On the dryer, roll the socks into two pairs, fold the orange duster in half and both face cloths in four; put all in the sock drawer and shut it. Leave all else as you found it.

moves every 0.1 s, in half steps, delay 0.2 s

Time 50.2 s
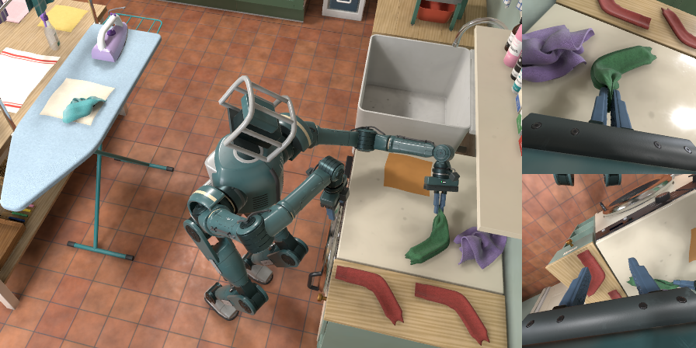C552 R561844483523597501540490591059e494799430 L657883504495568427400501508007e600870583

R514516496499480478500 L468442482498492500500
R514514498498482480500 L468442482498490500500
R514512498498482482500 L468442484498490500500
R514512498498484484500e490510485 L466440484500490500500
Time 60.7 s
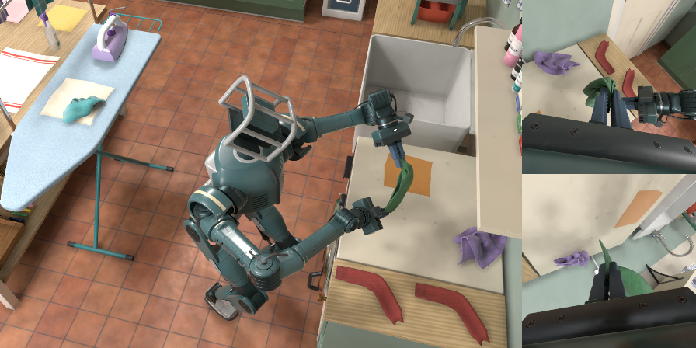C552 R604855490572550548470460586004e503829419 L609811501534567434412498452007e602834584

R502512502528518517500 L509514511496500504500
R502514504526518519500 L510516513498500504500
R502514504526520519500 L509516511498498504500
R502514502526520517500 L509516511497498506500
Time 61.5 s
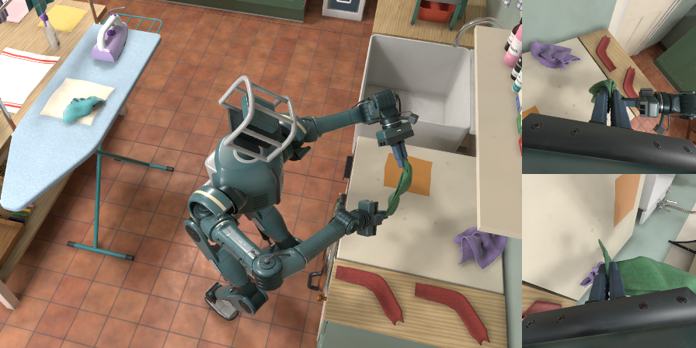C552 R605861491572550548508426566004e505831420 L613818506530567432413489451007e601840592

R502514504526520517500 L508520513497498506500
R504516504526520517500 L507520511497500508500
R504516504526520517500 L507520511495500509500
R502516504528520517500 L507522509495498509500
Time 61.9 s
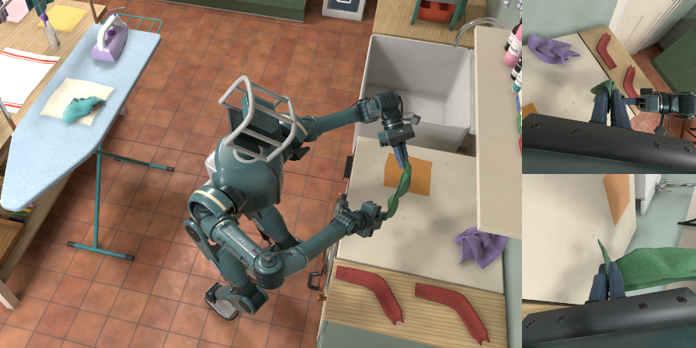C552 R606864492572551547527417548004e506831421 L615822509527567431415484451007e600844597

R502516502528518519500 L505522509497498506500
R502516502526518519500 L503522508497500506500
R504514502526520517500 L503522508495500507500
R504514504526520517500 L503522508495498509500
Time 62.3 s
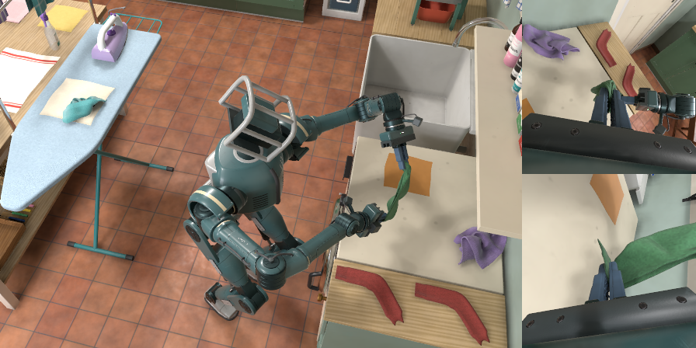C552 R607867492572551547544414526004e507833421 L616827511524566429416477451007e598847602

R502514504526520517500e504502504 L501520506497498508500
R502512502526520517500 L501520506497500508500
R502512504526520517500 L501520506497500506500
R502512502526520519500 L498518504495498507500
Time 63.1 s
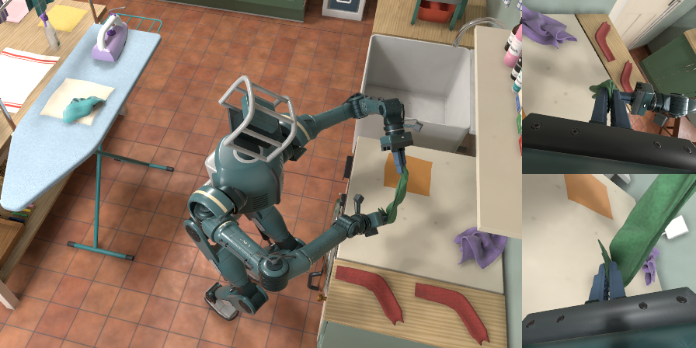C552 R608873493573551546565428478004e509838422 L616836513517564425420464452007e593851610

R500506502528520517500 L496512504497498506500
R500504500528520517500 L496510502497500506500
R500504500526520517500e500504500 L496510502497500506500
R502502500520516514500 L496508502497500506500e490494515
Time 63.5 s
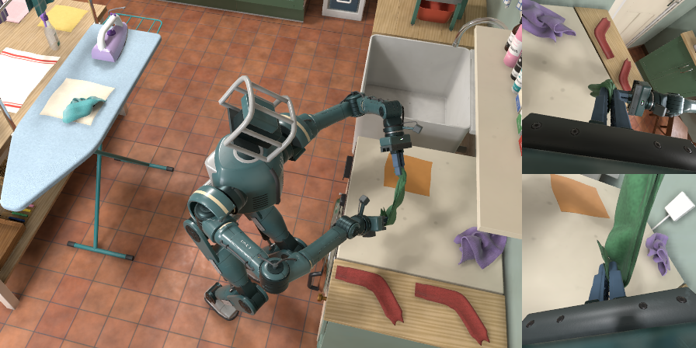C552 R609874494572551546569443455004e510841422 L615839514515563424422460452007e591851613

R500500500515510510500 L498504502e491494513
R500500500509506505500 Le495496509
R500502498
L500500500
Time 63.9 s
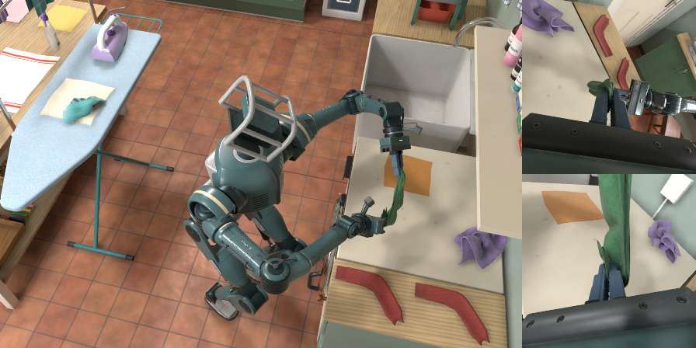C552 R609874494572552546568457441004e510841422 L615840514513562422424456453007e590851615

hold
hold
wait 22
R500500500506504503500 L498500500498500502500
R500500500513508509500 L496502500
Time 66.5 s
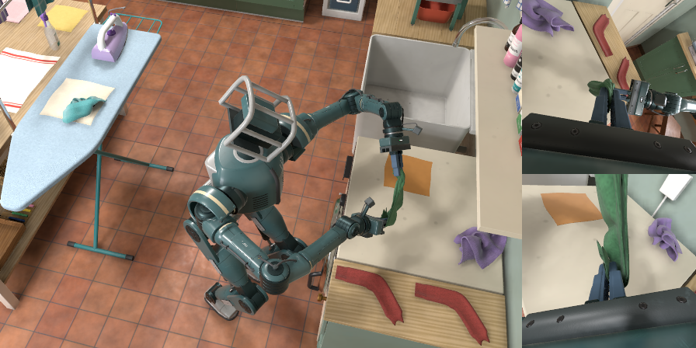C552 R609874494572552546568457441004e510841422 L615841514512562423423456453007e590851615

R500500500520514512500 L496504502496498504500
R500500500524518515500 L496506502496498504500
R500502500528520517500 L494508503498500504500
R500502498528520519500 L494508501499500506500
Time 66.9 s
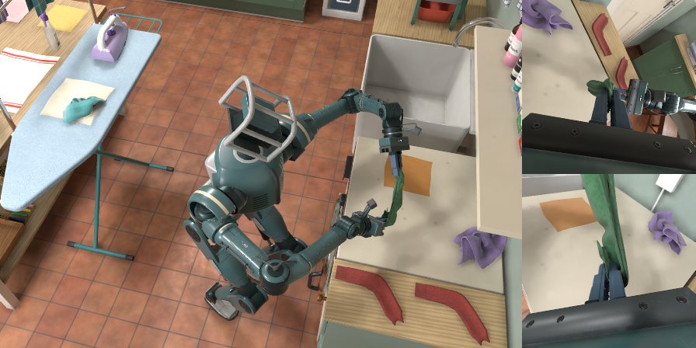C552 R609874494572552546565471430004e510843422 L614841514511561421425453453007e588850617

R500500498528520519500 L494508501
R500500500528520517500 L494508503496500504500
R502500500528520517500 L494508503
R500500500526520517500 L494506501498500502500
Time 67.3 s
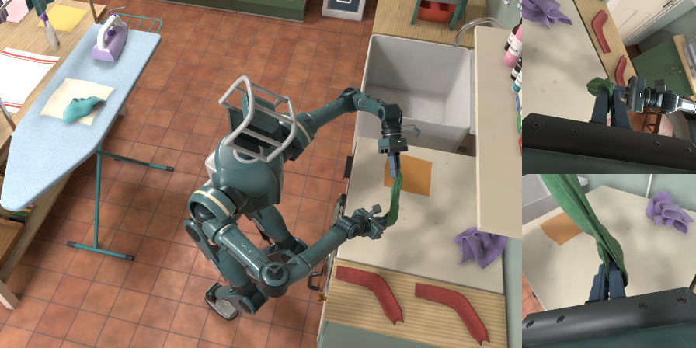C552 R609874494572552546556495417004e510847421 L613843514509560421427450454007e587850619

R500500500526520517500 L494506499
R500500500528520517500 L494508501500498502500
R500500500528520517500e500504500 L496508502
R500500500528520517500 L496508500498500502500
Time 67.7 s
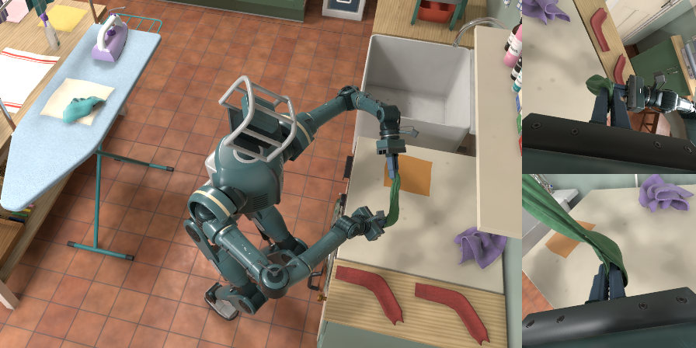C552 R609874494572552546543519411004e510849421 L611845515509560420427449454007e586850621

R500500500528520517500 L494508501
R500502500528520517500 L492508501
R500500500526520517500 L494506501
R500500500528520519500 L494506501500500500500
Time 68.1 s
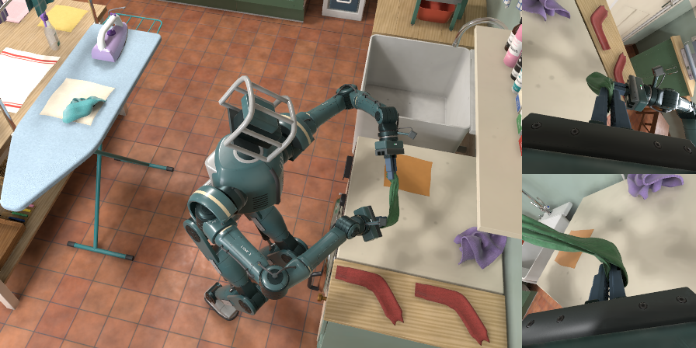C552 R609875494573551546526541413004e510851422 L610847515508559420428448454007e584849622

R500500500528520519500 L494508501
R500500500528520517500 L494508499
R500500500528520517500 L494508499
R500502500528520517500 L494508501
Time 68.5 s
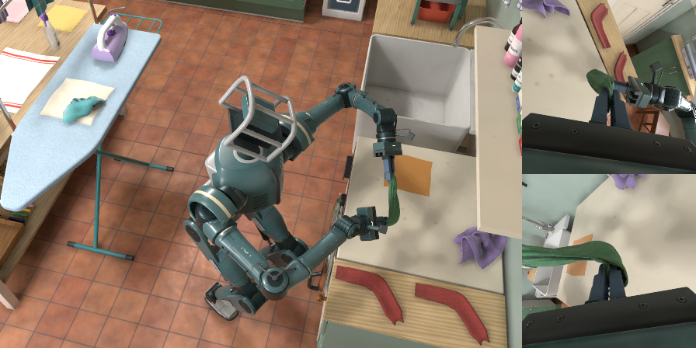C552 R609874494572552546507561421004e510854422 L609848515508559420428448454007e583849623

R502500498526520517500 L494508501
R500500500526520517500e500506502 L494508501
R500500500528520517500 L496508498
R500500500528520517500 L496508498
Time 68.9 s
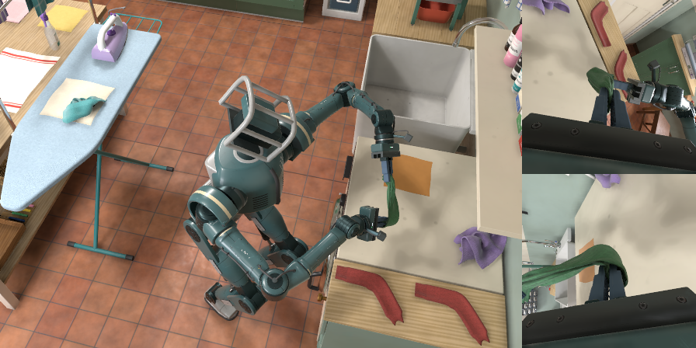C552 R609875494572552545487575435004e510857422 L608850515508559420428448454007e582848625

R500500500528520517500 L496508498
R500500500528518517500 L494508501
R500500500528518517500 L494508501
R500502500528520519500e500504500 L494508499
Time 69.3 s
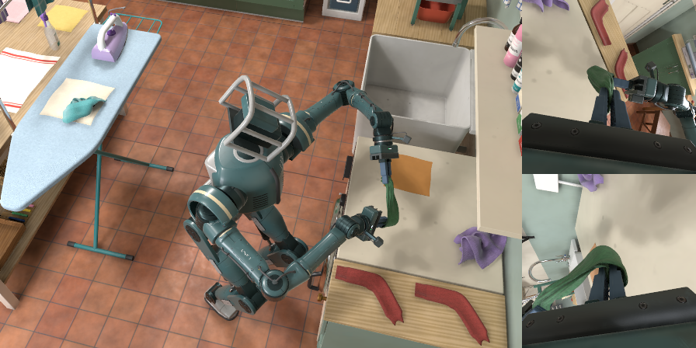C552 R609874494573551546469584455004e510860423 L606852514508559420428448454007e581847625

R500500500528520519500 L496508498
R500498498526520517500 L496508498
R500500500528520517500 L496508498
R500500500528520517500 L494510499
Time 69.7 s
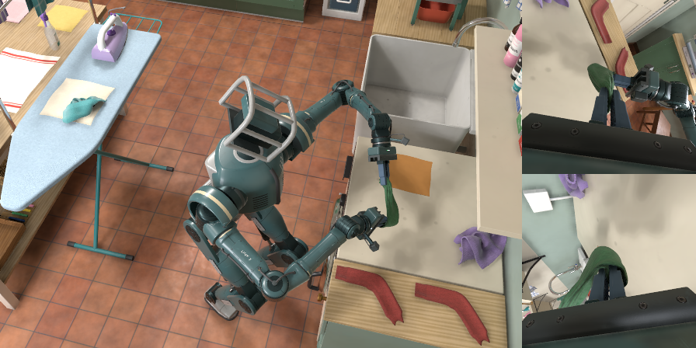C552 R609874494572552546453585478004e510861423 L605854514508559420428448454007e580848626

R502500500526520517500 L496508498
R500500500526520517500 L496508498
R500500500528520517500 L496508496
R500500500528520517500 L496508496
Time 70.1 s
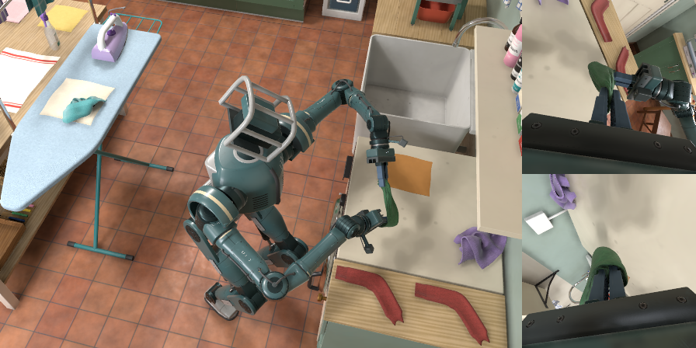C552 R609874494572552546441580502004e510864425 L604856513508559420428448454007e580847627

R500502500528520517500 L496510496
R502500500528520517500 L496510498
R500500500528520517500 L496508498
R500500500526518517500 L496506496
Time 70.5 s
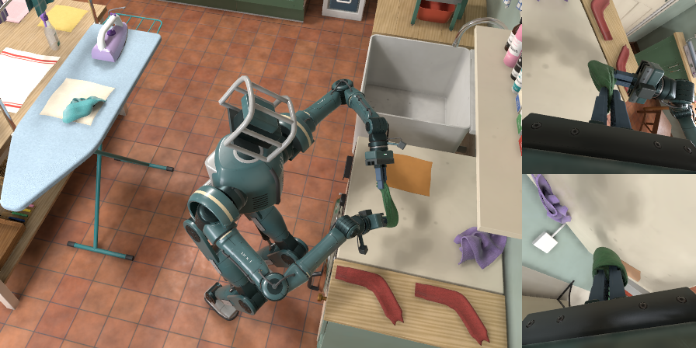C552 R609874494572552546433569528004e510868426 L603858513508559420428448454007e580847627

R500500500522516514500 L496506496
R500500500515512510500e500500500 L498506498
R500500500509506505500
hold
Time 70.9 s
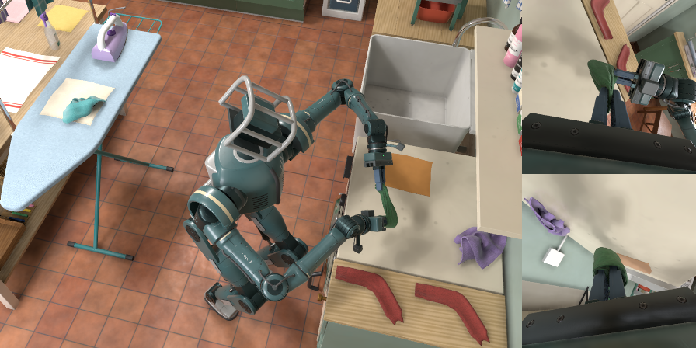C552 R609875494572552546431556546004e511870427 L603859512508559420428448454007e580848627

hold
R500500498
hold
R500500498
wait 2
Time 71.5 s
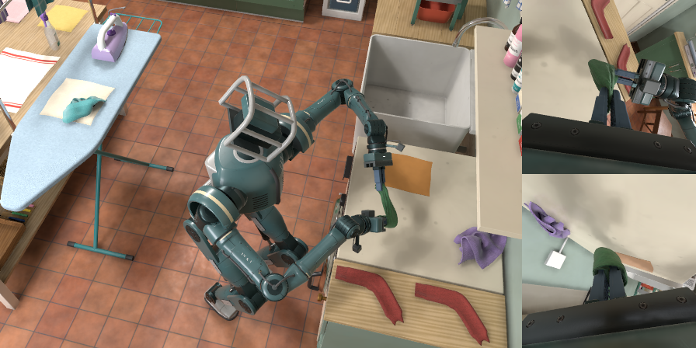C552 R609874494572552546431555547004e510870426 L603859512508559420428448454007e580848627

hold
Re499482492
Re498448480
Re497426476
Re498416480
R498500500e498412486
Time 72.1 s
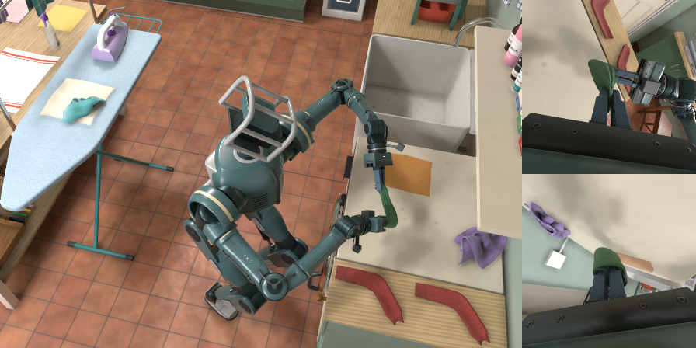C552 R609874494573552546431556547004e510860423 L603859512508559420428448454007e580847627

Re497414494 Le500500500
Re498418500
Re501416510
Re502416518
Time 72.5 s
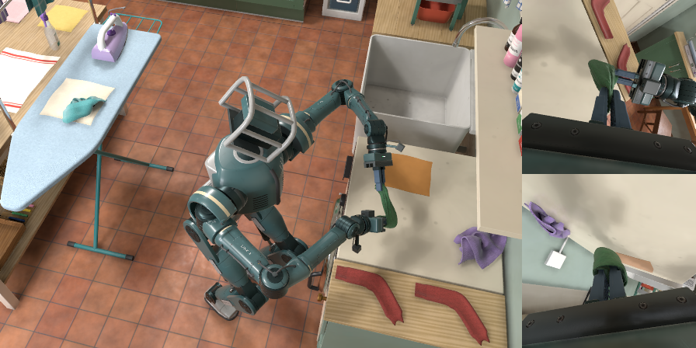C552 R609874494573551545431556547004e510842422 L603859512508559420428448454007e580847627

R500502500502500502500e501416524
Re502418530
Re503418540
Re505426546
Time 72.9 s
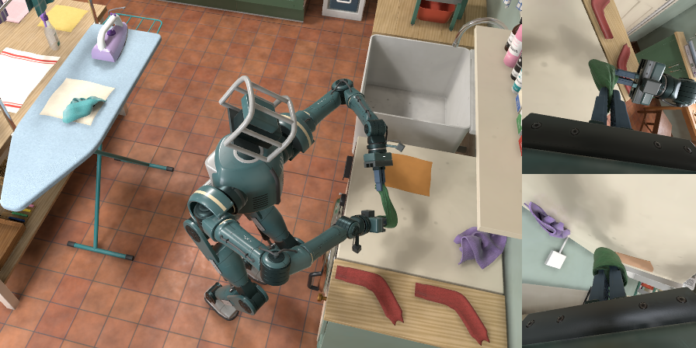C552 R609875494573551546431555547004e510825426 L603859512508559420428448454007e580847627

R498500498e505436544
Re501460528
hold
R500502500
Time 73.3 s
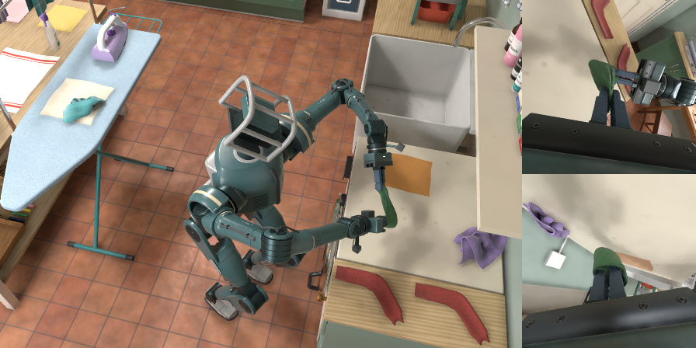C552 R609874493573551546431555547004e510812435 L603859512508559420428448454007e580847627

hold
hold
R500500500504504504500 L498502500
R500500500511508509500e500502500 L498504498
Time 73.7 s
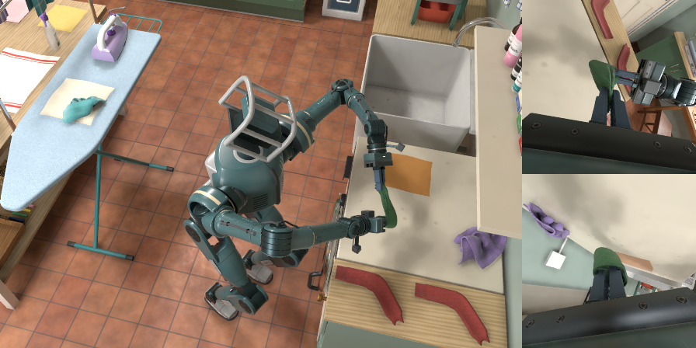C552 R609874494573551546431555547004e510812435 L603859512508559420428448454007e580848627

R500502500520514514500 L498506496
R502502500526518515500 L498508496
R502500500528520517500 L496508496
R500498498528520519500 L496508496
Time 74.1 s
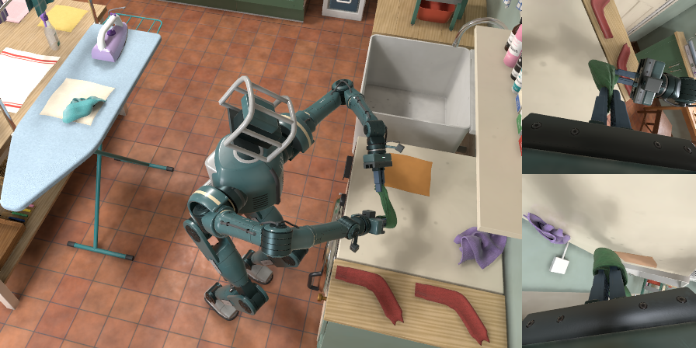C552 R609875494572552546432542560004e511812436 L602860512508559420428448454007e580848627

R500500498528522519500 L496508496
R500500498528522517500 L498508496
R500500502528520517500 L498508496
R500502500528520519500 L498508496
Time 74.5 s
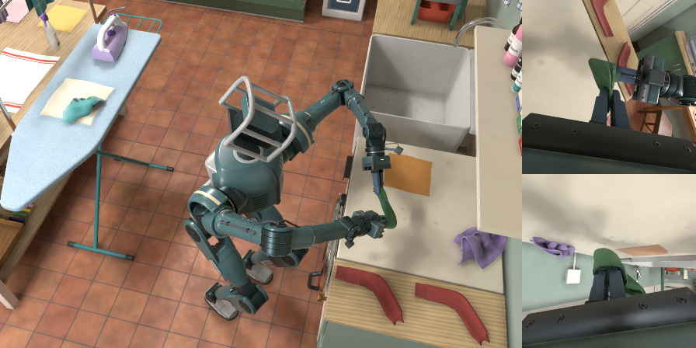C552 R609874494573552546438520576004e511810436 L601862511508559420428448454007e580848626

R502502498528520519500 L497508494
R502500500526520517500 L498508496
R500500500526520517500 L497508494
R500500500528520517500 L497508494502500500500
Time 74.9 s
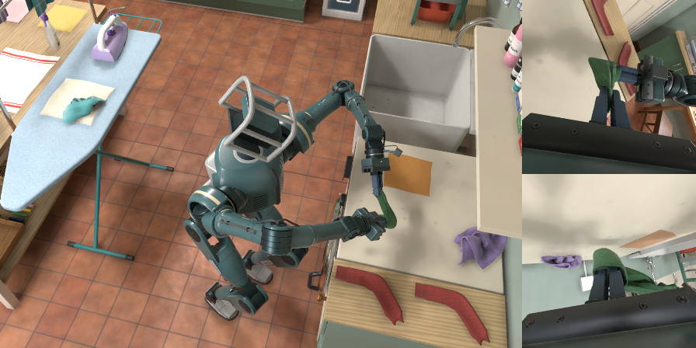C552 R609875494572552546449495586004e511811436 L601864510508559420428448454007e581849626

R500500498528520517500 L497508494
R500500498528520517500 L499508494
R500500500528520517500 L499508494
R500502500528520519500 L499508492
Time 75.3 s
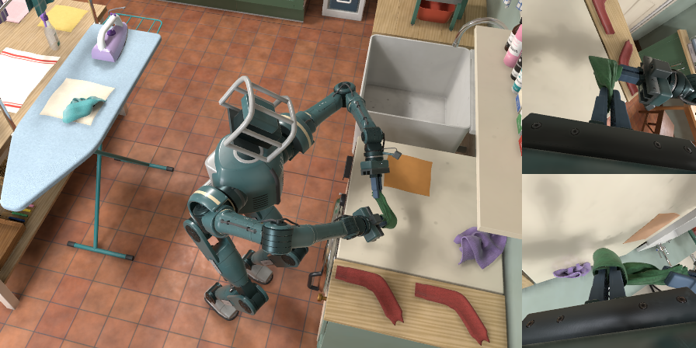C552 R609875493572552546464471589004e511811436 L600866508508560420428449454007e582850625

R500502500528520519500 L501508490
R500500500526520517500 L501508490
R500500500526520517500 L501508492
R500500500526520517500 L501506492
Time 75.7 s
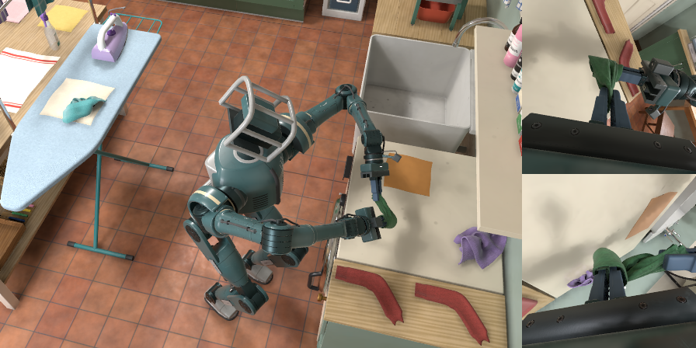C552 R609875493572552546482450585004e511811437 L600867506508560420428448454007e583852623

R500500500522516514500 L501504492
R502500500515512510500 L501504494
R500500500509506505500
R500500500504502502500
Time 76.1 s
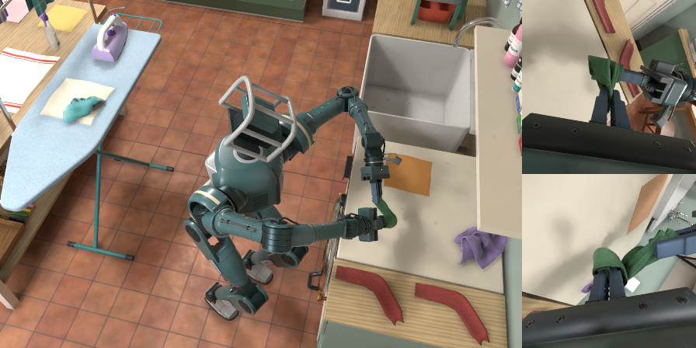C552 R609875494572552545498436577004e511810437 L601869505508560420428449454007e585853622

hold
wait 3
R500498502
hold
R500500502
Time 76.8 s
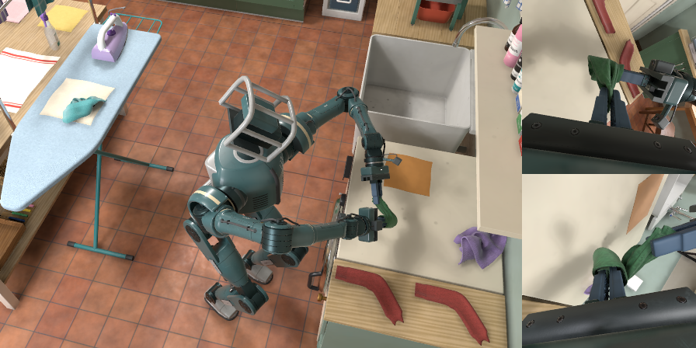C552 R609875494572552546499435576004e511810437 L601869505508560420428449454007e585853621

hold
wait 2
R500500500502502502500 L500502498
L500506496
R500500500504504504500 L497512492500502500500
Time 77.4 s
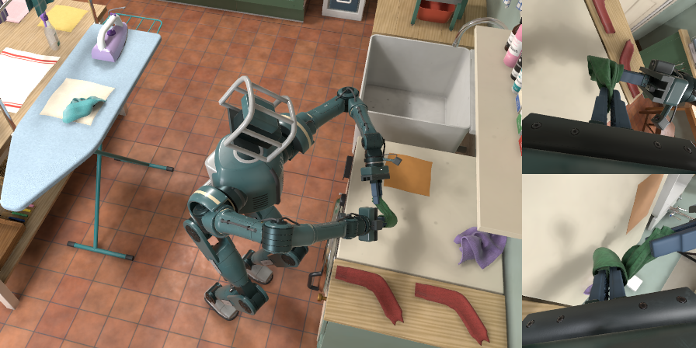C552 R609875494572552546499434576004e511810437 L601869505508560420428449454007e585853621

R500500500509506505500 L497514490
R500500500511508507500 L497516488
R500500500511508507500 L497518488
R500500500509506505500 L495520489
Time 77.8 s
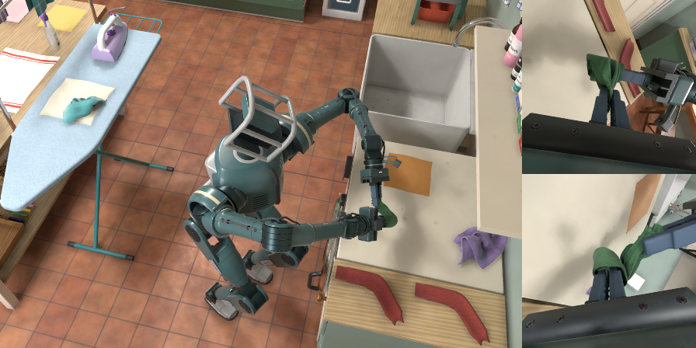C552 R609875494572552546504431572004e511810437 L600871503508560420427449455007e586855620

R500500500507506505500 L495518491
R500500500506504503500 L497512492
R500498500504504504500 L499508494
hold
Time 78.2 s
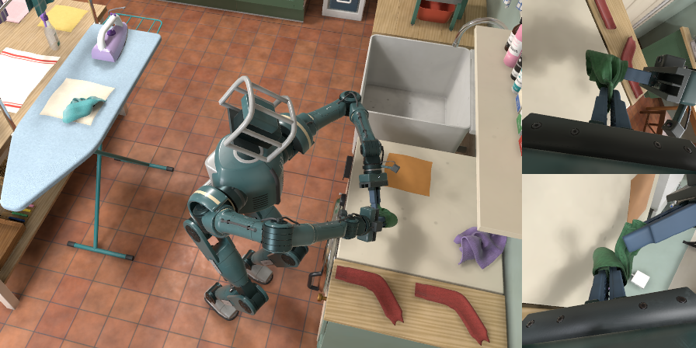C552 R609875494572552545510427568004e511810437 L599875501508560420427449455007e587857618

hold
hold
hold
hold
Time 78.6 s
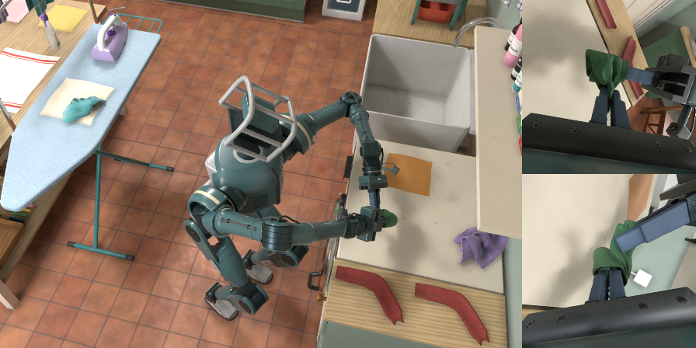C552 R609875494572553545512427567004e511809438 L599875500508560420427449455007e587857618

L498500500500500500535
R500500500502500500500
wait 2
L502500500
hold
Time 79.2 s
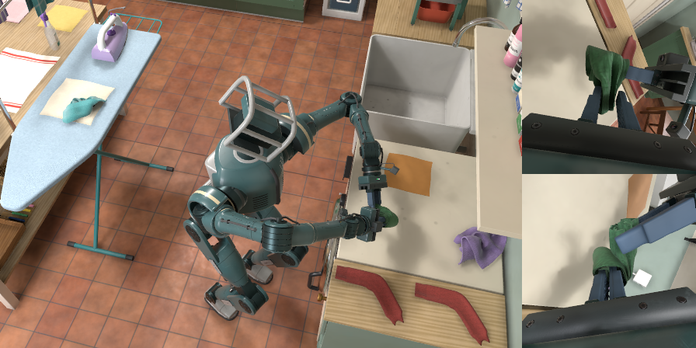C552 R609875494572552546511426566004e511810437 L599875500508560420427449455034e587857618

hold
hold
hold
hold
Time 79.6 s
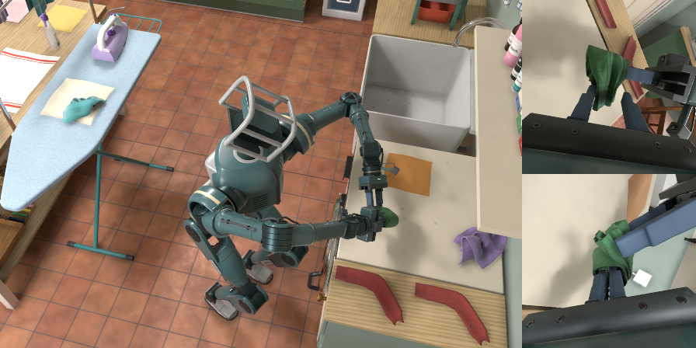C552 R609875494572552546511426566004e511810437 L599875500508560420427449455042e587857618

hold
L501492512
L503482524
L504470538500498500500
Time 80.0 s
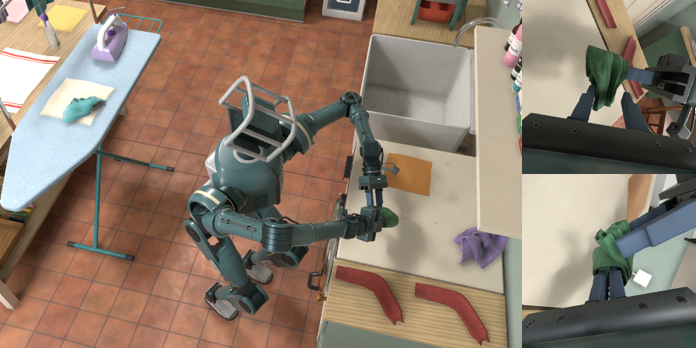C552 R609875494572552546511426566004e511810437 L599875500508560420427449455042e586856619

L507464543
L509466541502498502500
L510470531503496506500
L513478521508490513500
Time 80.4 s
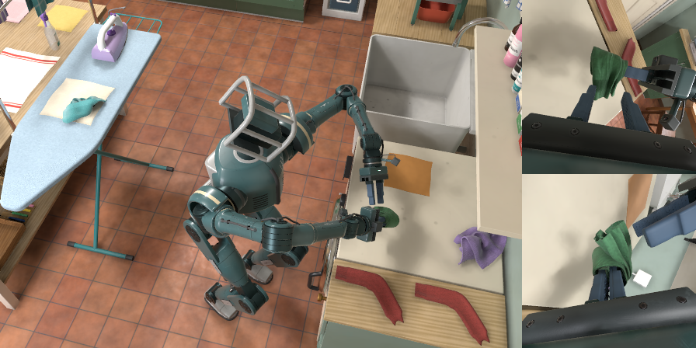C552 R609875494572552546511426566004e511810437 L600869508509560420428449454042e581849626

L518484514513484521500
L525488507515482524500
L533490504515480524500
L539492503515480524500
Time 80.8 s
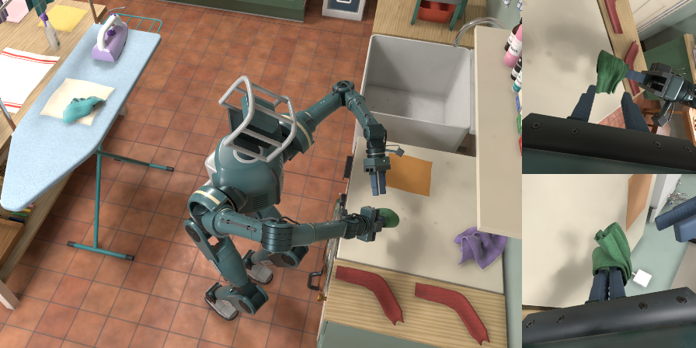C552 R609875494572552546511426566004e511810437 L604865513508566425438444444042e583851623

L538492502515480524500
L534494500515482524500
L530498498515482524500
L522500499515482524500
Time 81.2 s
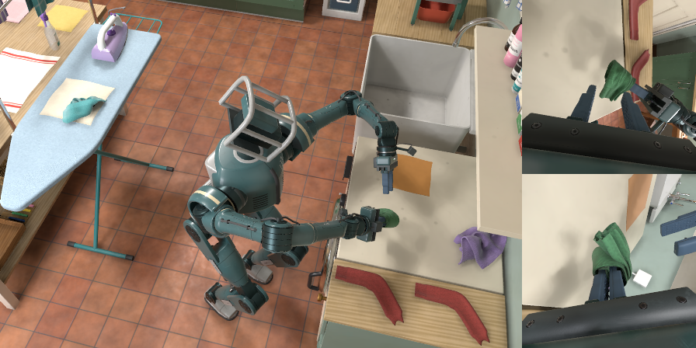C552 R609875494572552546511426566004e511810437 L612863513505575434458442430042e591855613

L516500500515480524500
L510502499515480524500
L508502497515482524500
L505502495515482524500
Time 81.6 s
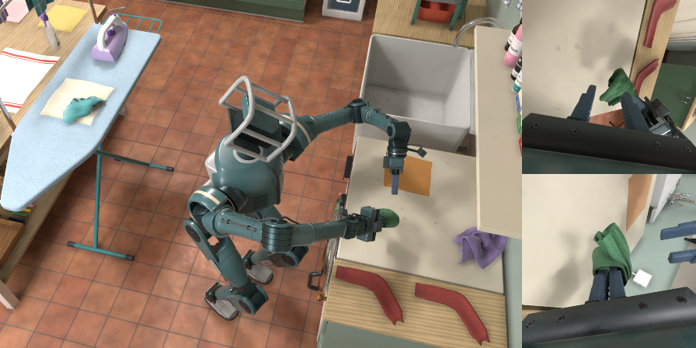C552 R609875494572552546511426566004e511810437 L616863513499583444479445419042e596856605

L505502495515482524500
L505502493515480524500
L503502494515480524500
L503502492515482524500e511490471
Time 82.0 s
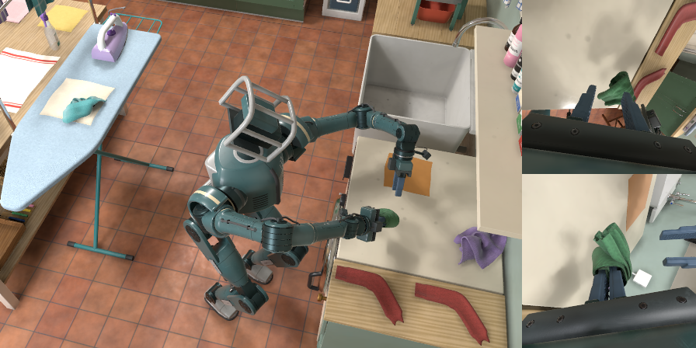C552 R609875494572552546511426566004e511810437 L617863512491588453500453412042e599855597

L501504490515482524500
L501502488515482522500
L500502486515482524500
L498502484513482525500e508488469
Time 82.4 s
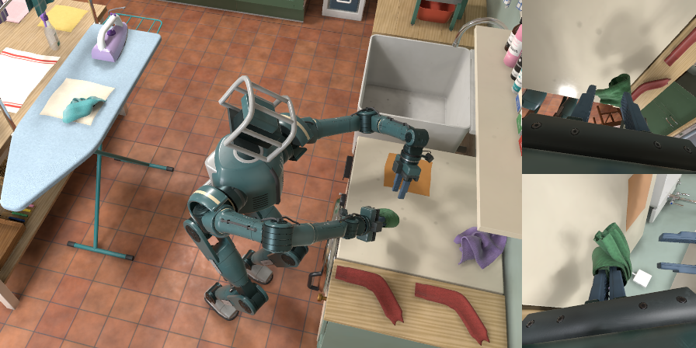C552 R609875494572552546511426566004e511810437 L618864510481590461520465409042e602853590

L496504484513480525500e507482475
L496502482515480524500e505484475
L496502480515482524500e505484473
L496502480513484523500e505482475
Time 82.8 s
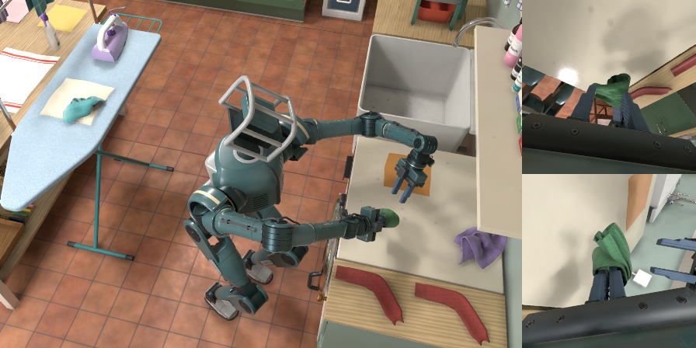C552 R609875494572552546511426566004e511810437 L617864507469589467538480410042e603850583

L494502483513484521500
L494504487510488515500
L495504489507492511500
hold
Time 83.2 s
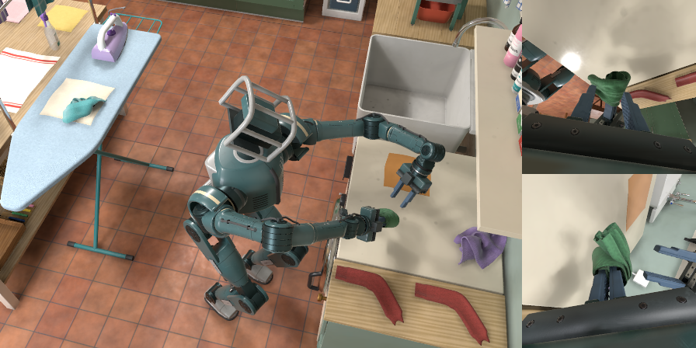C552 R609875494572552546511426566004e511810437 L616864503459587472551496414042e604848578

L500500498500498502500
hold
hold
hold
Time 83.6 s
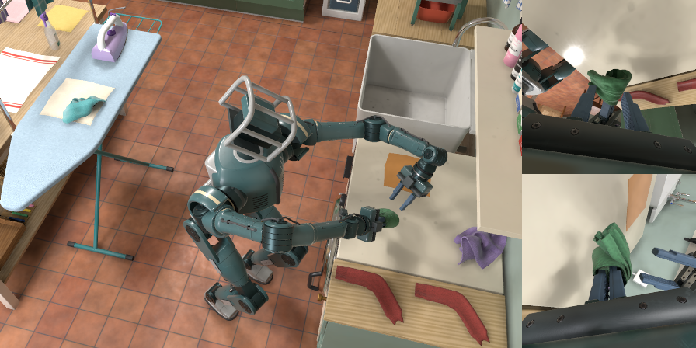C552 R609875494572552546511426566004e511810437 L616865502456586472554500416042e604848577

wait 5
L500500500500500500540
L500500500500500500540
L500500500500500500540
L500500500500500500540
